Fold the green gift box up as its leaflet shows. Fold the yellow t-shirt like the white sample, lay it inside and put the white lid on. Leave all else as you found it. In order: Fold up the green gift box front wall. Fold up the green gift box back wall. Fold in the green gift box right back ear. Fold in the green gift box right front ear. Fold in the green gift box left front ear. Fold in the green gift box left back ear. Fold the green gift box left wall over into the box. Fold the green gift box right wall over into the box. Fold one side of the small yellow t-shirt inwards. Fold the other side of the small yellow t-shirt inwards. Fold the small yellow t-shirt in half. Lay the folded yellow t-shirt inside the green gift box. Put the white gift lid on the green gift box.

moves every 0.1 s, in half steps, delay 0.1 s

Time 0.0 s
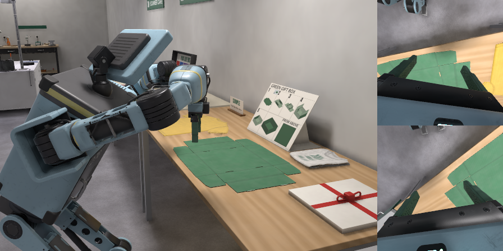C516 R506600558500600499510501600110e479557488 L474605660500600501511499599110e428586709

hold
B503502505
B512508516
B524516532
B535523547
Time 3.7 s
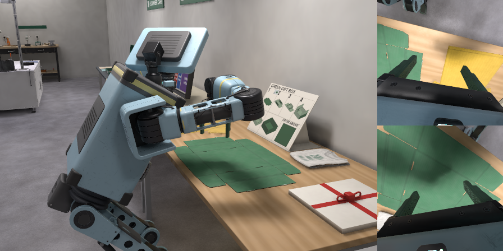C516 R526621627500600500412501547110e551569555 L470605719500600501469499595110e407586745

R480528482500472500500
R480528482501472502500
R481528484500470500500
R480528482500470500500
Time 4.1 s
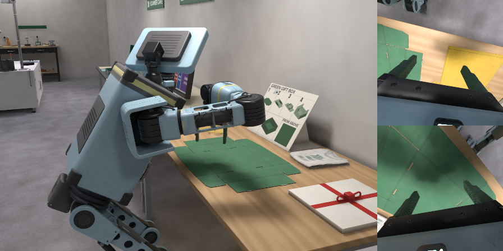C516 R522628623500600500403500525110e552574552 L470605719500600501469500595110e407586745

R480528482500470500500
R480528482500472500500
R481530484500472500500
R480530482500470500500e502512493
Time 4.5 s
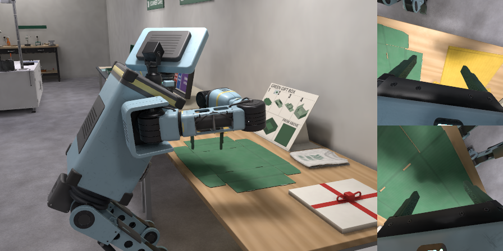C516 R517634619500600500400500503110e552578550 L470605719500600501469500595110e407586745

R480528482500470500500
R482526481500472500500
R484526485500474500500
R484524487498476501500
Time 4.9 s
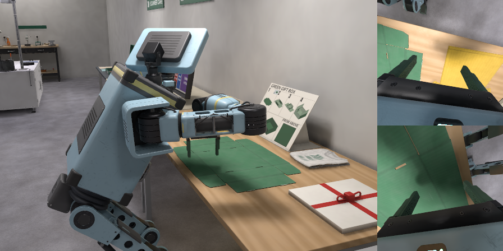C516 R513641614500600500402500478110e553582549 L470605719500600501469499595110e407586745

R487518488498482501500
R490512491500488500500
R496506495500492500500
hold
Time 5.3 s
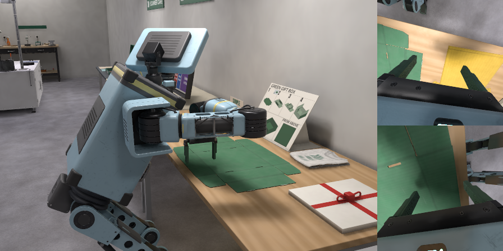C516 R511644613500600500405500468110e553584549 L470605719500600501469499595110e407586745

hold
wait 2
L500502500
L503504501497500499500
L504506500495502498500
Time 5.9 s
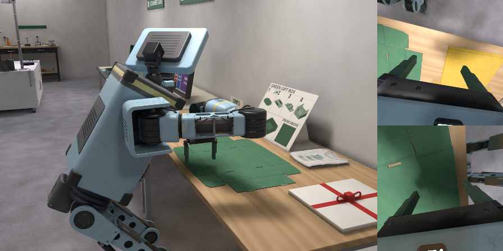C516 R511644612500600500405500468110e553584548 L470606719500600500469500595110e407586745

L504508500495502498500
L504510500495502498500
L506510500493502498500
L509512501492502496500e501520497
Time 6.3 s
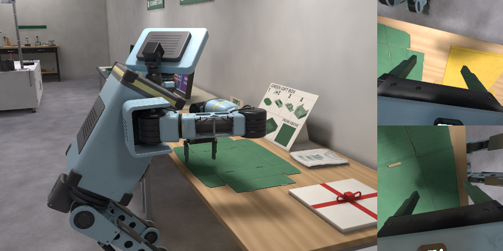C516 R511644612500600500405500468110e553584549 L471608720502600495470505595110e406588745

L513516500490504495500e502528499
L515516499489506493500e504528499
L516518496489506493500e499524498
L518520496487506494500e506526498
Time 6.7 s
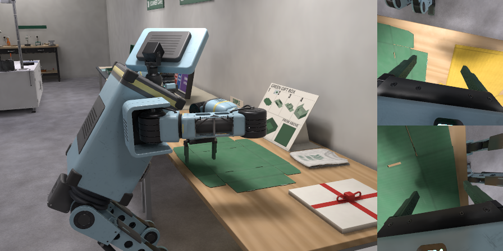C516 R511644613500600500405500468110e553584549 L474611719505599488474513596110e406593745

L521522494487508494500e504526499
L525524493486508492500e510532498
L528524490486510490500e512536498
L531524486486512490500e516536498
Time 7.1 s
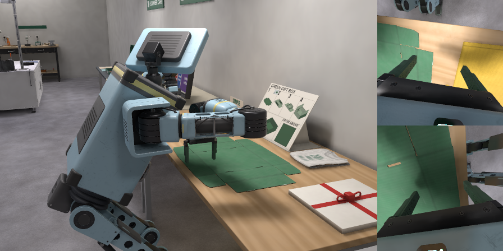C516 R511644612500600500405500468110e553584549 L479616718509597477481524595110e408598744

L534524483488512490500e523532498
L537526480488514490500e525536497
L542524476485516488500e531534497
L545524471487518488500e533538496
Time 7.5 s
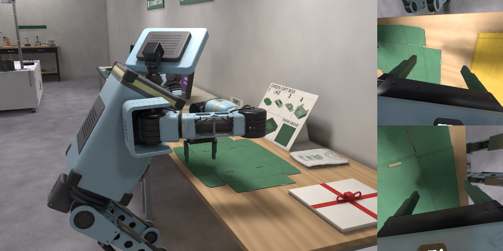C516 R511644613500600500405500468110e553584549 L488622713514592464495537593110e414608744

L548524467487520488500e539534496
L550520462489520487500e544528497
L551518460491520486500e545526496
L554518455491522486500e550522496
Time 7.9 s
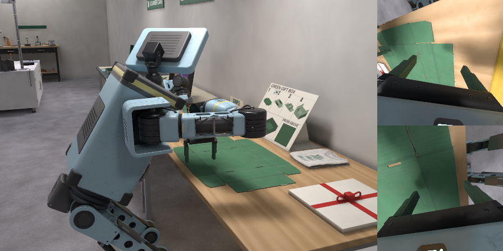C516 R511644612500600500405500468110e553584549 L499627705516588454513544589110e423614743

L554516450491524488500e554516497
L553514448495526487500e558512496
L551512447497526486500e557508494
L547512444497526486500e557502494
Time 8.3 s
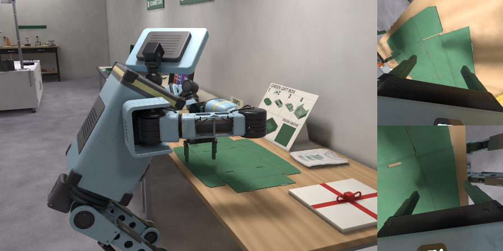C516 R511644613500600500405500468110e553584549 L509630695514584448532546583110e433617742

L547510442500528487500e559498493
L545510443502528489500e563492492
L543510444504526488500e559484493
L539510445506526487500e557480492
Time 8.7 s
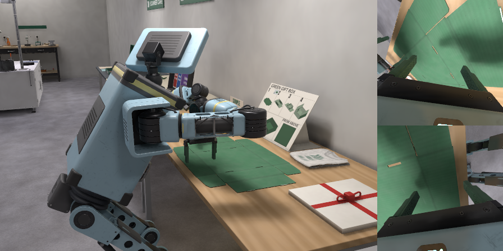C516 R511644612500600500405500468110e553584549 L521633680509584446555541573110e450616740

L534508449508526488500e556478490
L531510452508526488500e554474491
L529512457511526490500e552470489
L527510462513524489500e549468488
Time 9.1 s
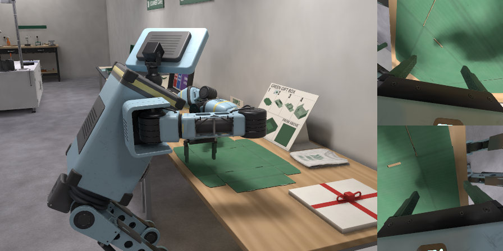C516 R511644612500600500405500468110e553584549 L527635670506586449570532563110e460612738

L524510466513522489500e545464488
L521514471514522491500e544464486
L520512478514520493500e538462488
L519512482514518493500e536462487
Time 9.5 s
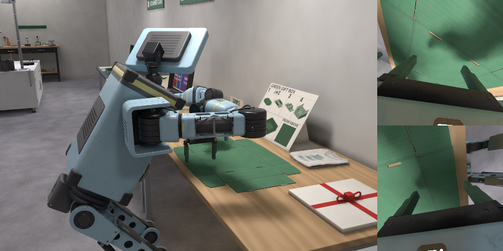C516 R511644612500600500405500468110e553584549 L533638662504591459584519551110e472602734

L517512487514516493500e531466486
L515512490514516493500e527464488
L515510494514516493500e524464489
L515508499513514495500e523466487
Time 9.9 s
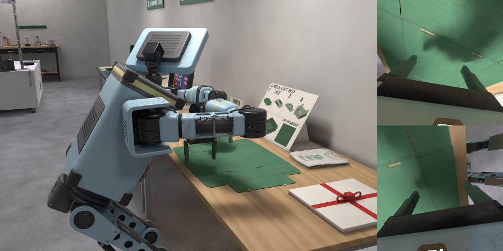C516 R511644612500600500405500468110e553584549 L536640660505594467590510543110e477596732

L511508500511510496500e517472489
L510506503511508496500e515472490
L510506503511508496500e514476491
L508504504509508497500e510484492
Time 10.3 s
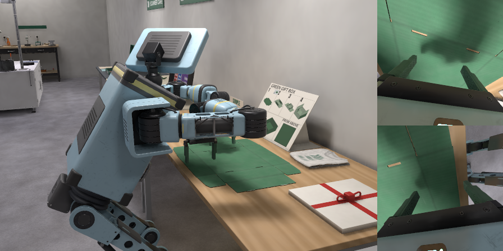C516 R511644612500600500405500468110e553584549 L539642660506597477594503535110e482588729

L506502504506506498500
L504504505504504499500e505488496
L503504501504502499500e502488499
L502500499
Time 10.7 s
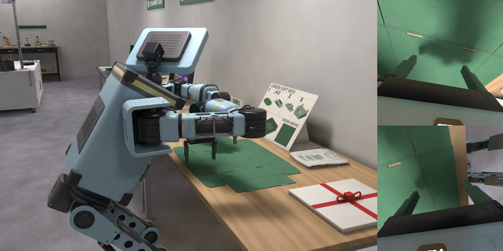C516 R511644613500600500405500468110e553584549 L540643661506598480595501532110e483586729

hold
hold
L499516498
L496532495
